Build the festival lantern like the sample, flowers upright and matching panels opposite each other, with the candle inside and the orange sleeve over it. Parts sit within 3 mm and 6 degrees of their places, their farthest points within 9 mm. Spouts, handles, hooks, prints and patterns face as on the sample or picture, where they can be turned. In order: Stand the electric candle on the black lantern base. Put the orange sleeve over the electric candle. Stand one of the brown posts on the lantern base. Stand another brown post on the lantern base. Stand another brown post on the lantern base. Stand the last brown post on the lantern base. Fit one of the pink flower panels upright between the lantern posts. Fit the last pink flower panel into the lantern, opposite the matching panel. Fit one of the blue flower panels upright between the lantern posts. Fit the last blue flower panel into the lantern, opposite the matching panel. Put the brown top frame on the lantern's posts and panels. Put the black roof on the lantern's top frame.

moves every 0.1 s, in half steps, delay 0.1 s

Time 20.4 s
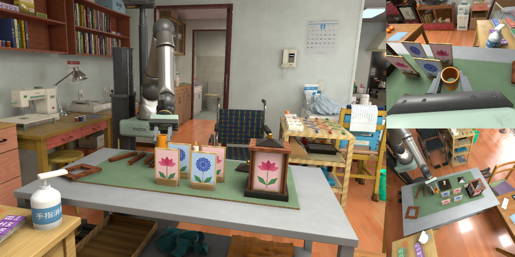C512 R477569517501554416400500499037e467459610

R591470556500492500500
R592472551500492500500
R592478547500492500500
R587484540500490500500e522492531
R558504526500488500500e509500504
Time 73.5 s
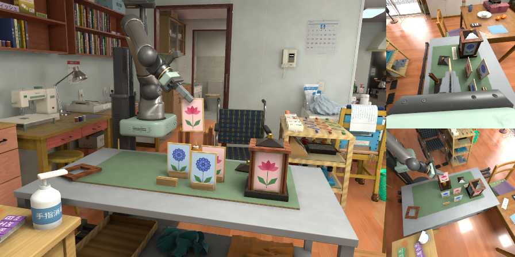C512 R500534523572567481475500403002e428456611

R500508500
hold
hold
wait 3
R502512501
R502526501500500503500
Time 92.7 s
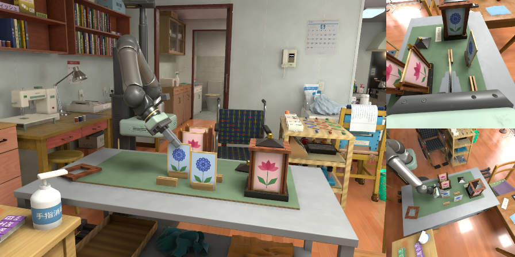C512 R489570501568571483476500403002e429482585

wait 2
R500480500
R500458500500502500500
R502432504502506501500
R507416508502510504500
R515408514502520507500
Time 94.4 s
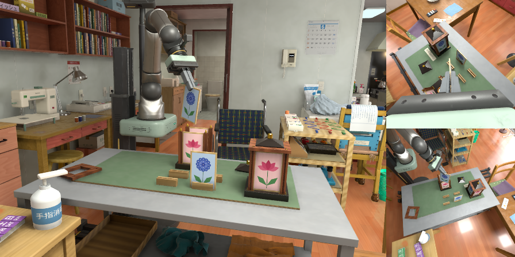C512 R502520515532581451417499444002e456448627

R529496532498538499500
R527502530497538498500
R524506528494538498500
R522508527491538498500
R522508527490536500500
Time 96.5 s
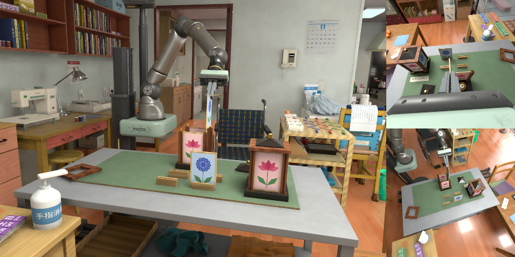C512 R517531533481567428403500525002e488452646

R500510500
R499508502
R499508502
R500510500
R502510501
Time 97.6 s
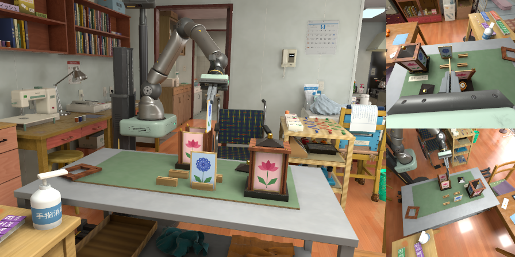C512 R517535533481567428403500525002e490453646

R500526497501502498500
R498538496503500500500
R498544496504500498500
R498548496504500498500
R500548497504500498500
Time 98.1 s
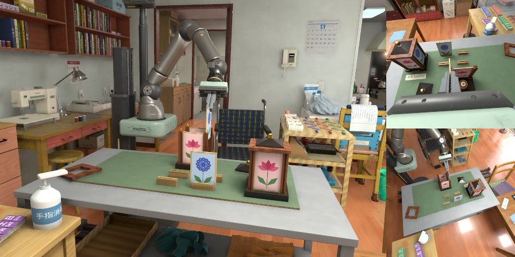C512 R516545532482569430403500525002e495457643

R498550499503500500500
R498552499503500500500
R500552500
R500548500
R500540500
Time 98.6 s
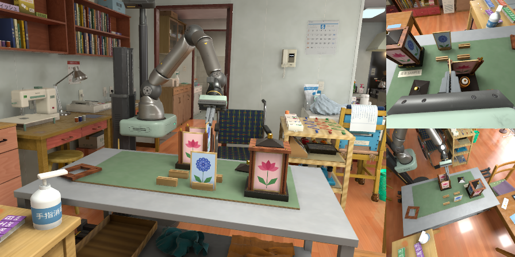C512 R516559532482570431403500525002e503464641

R500530500
R500522500
R500516500
R500508500
hold
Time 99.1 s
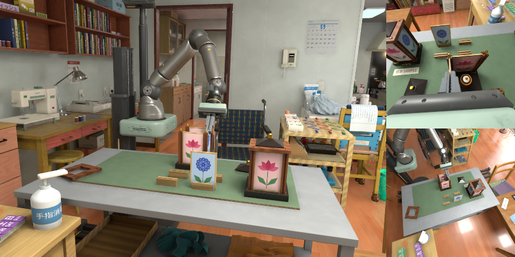C512 R516565532482570431403500525002e506467640

R500500500
hold
R500500500500500500519
hold
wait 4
R500492503500494500504
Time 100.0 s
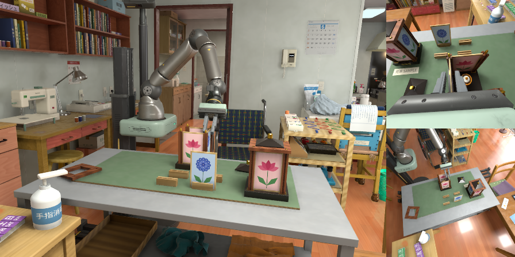C512 R516565532482570431403500525021e506467640

R504482505500486500500
R505470506500478500500
R508460503500474500500
R501454488500470500500
R494454468500468500500
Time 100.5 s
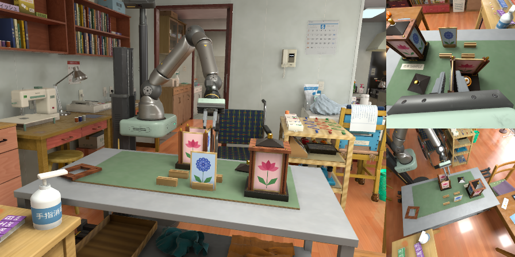C512 R517558533495570429400500507025e498459642

R486458452502468501500
R483462442500468500500
R483468442500472500500
R489478452500474500500
R488480456501476498500e424494445
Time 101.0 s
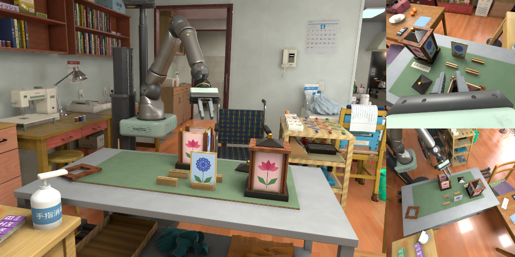C512 R514547519515570431402499479025e475453626

R488486459501476498500e421500446
R489490462500474500500
R489492462500474500500
R488494459500474500500e410522440
R488498459500470500500e405534436
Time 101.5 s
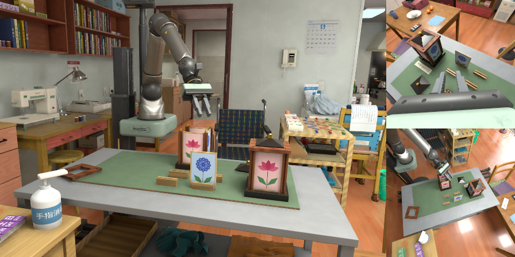C512 R511544508531571436410499456025e452456611

R490504457500466500500e396550429
R486506455500464497500
R486510455500464497500
R486512455500464500500
R490516457500464500500
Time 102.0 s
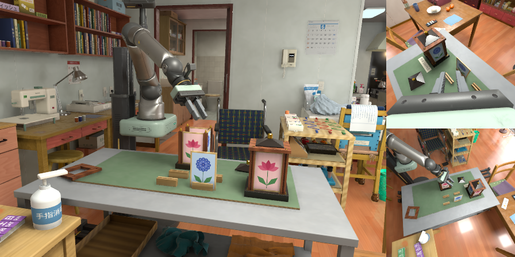C512 R507546496549571449428500430025e425475591

R487518458498464499500
R487522458498464499500
R488524459500464500500
R489526462500464500500
R488526463500466500500
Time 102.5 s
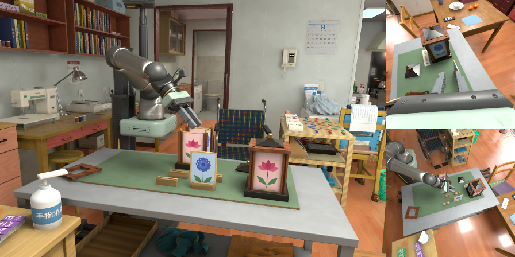C512 R503551484564571469456500410025e419502577

R490526470500472500500
R494520478500480500500
R497510488498488499500
R498504496
hold
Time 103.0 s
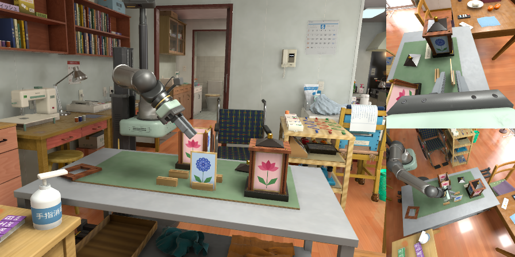C512 R501556478569570483476500403025e427514572

hold
hold
hold
R510510497
R520522493
R529534492
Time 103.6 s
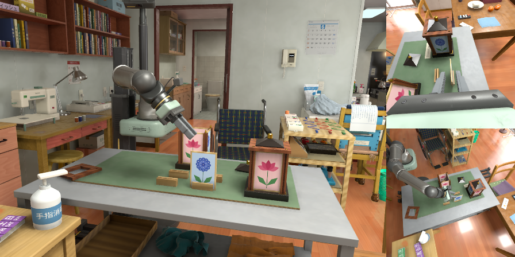C512 R503557477569570482475500403025e429516571

R532540491
R525540494
R518538496
R510530497
R507526498
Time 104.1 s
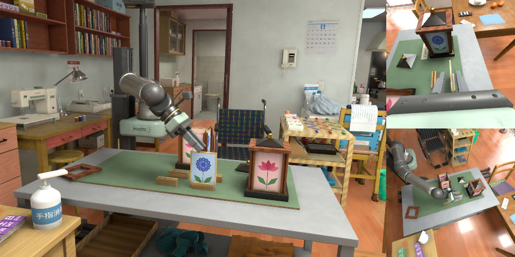C512 R509568475569570482475500403025e435522569

R503514500
R500504500
hold
hold
hold
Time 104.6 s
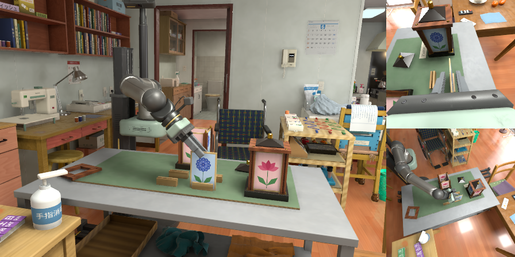C512 R510570475569570482475500403025e435523569

R500500500500500500475
hold
hold
hold
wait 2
R500480500
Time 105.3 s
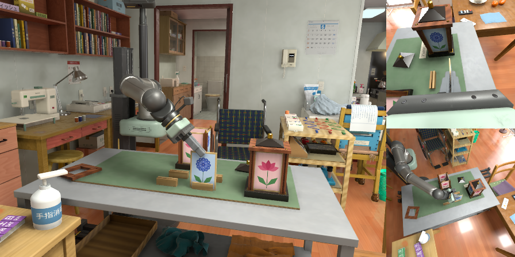C512 R510570475569570482475500403002e435523569

R500458500
R499436504500504500500
R498424509500512500500e472450511
R494420518500522500500e450428523
R494428525498532499500
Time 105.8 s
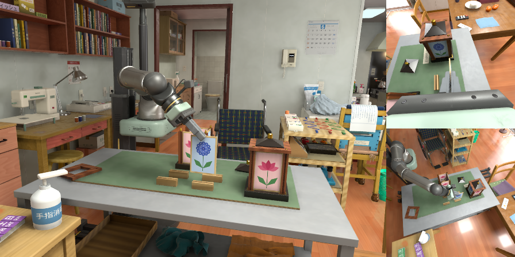C512 R509553477567570476466500406002e429510572

R493434530498536499500
R492438531500536500500
R490440533500536500500
R490440533500536500500
R490442533500536500500
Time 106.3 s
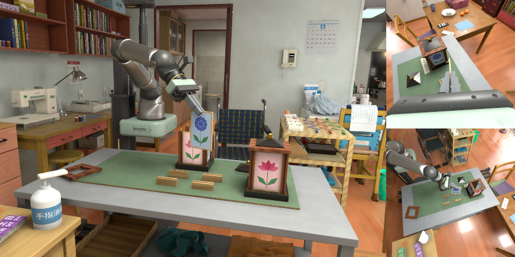C512 R507536486555570453436499423002e423481587

R491446536498536499500
R488448539498536499500
R489450542500536500500
R486456545500536500500
R486464549499536502500
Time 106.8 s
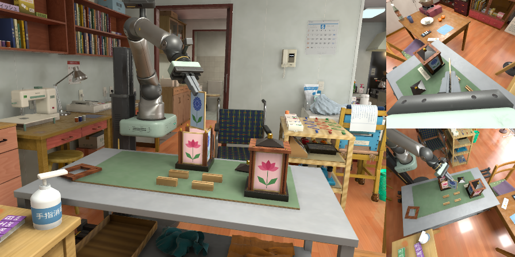C512 R503522497536568437414499450002e436457608

R485476556499536502500
R485486564498538499500
R484496568498538499500e550464580
R483504570500538500500
R480510570500538500500
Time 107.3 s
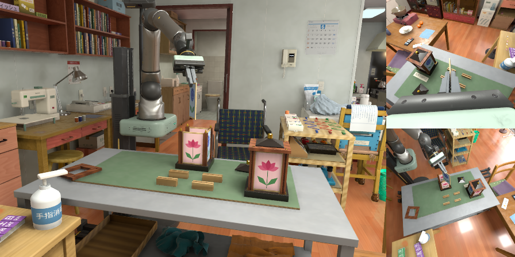C512 R498519517510567427401499486002e451445631

R482512571498538499500
R482516571498538499500
R482518571498536499500
R482526567500534500500
R486534559501532498500
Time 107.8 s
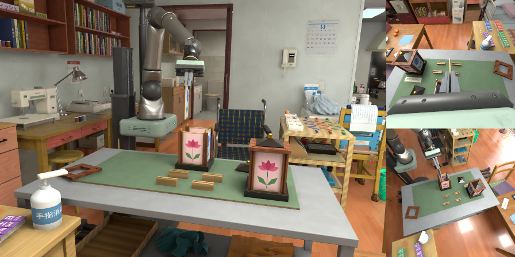C512 R494523535487566426401500516002e455442643

R494540535501520498500
R499538512
R500524500
R502508501500500500500
hold
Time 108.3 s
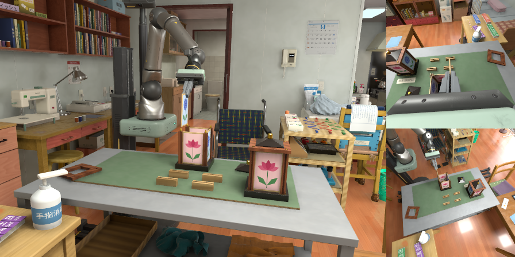C512 R493530539481566427403500525002e457443642

hold
hold
R498504499
R500510497
R500512497
R500510500
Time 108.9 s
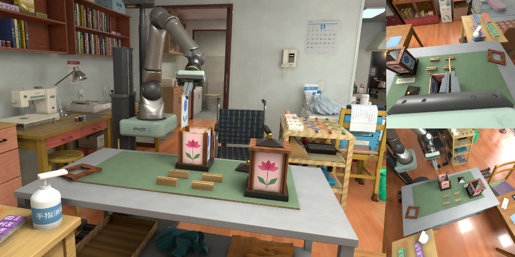C512 R493532539481566427403500525002e457443641

R500510503
R500510503
R500510503
R499510502
R500506500
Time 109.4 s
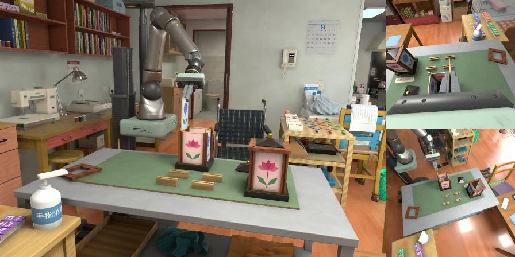C512 R493535540481566427403500525002e458443640

hold
hold
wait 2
R500512497
R500526497503500500500
R499538494
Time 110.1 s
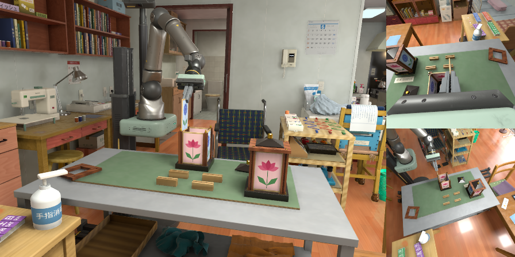C512 R493537539481566428403500525002e459444638

R499544494504500498500
R501550496506500499500e507514468
R500548497506500499500e508514466
R498550496504500498500
R500552497
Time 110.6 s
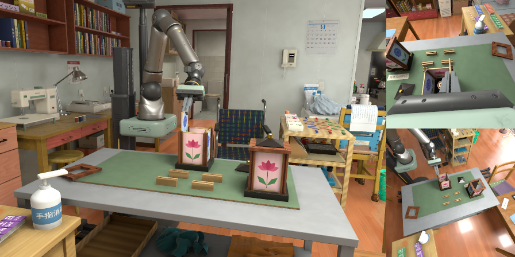C512 R493550538482570431403500525002e462448629

R501552498
R500546500
R500540500
R500532500
R500524500
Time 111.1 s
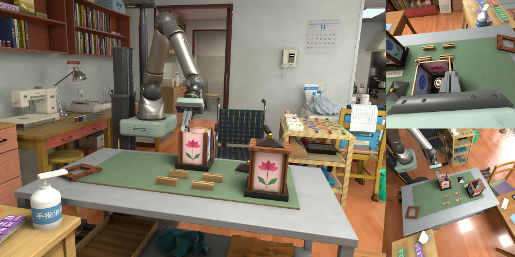C512 R493563538482570431403500525002e467452622

R500516500
R500508500
hold
hold
R500502500502500501519
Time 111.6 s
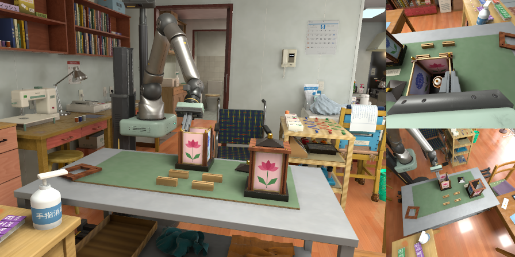C512 R493565538482570431403500525002e468453621

hold
R500500500500500500500
hold
hold
hold
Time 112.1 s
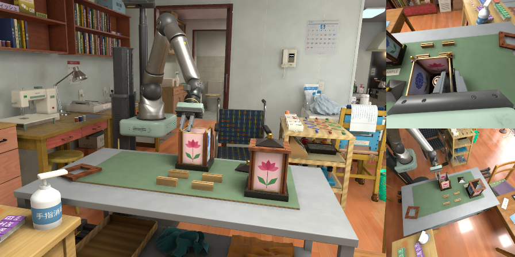C512 R493566538482570431403500525021e468453621

hold
R502490501502498494500
R504478505504494488500
R500464507506492482500
R493456502508490479500
R465460484507492480500
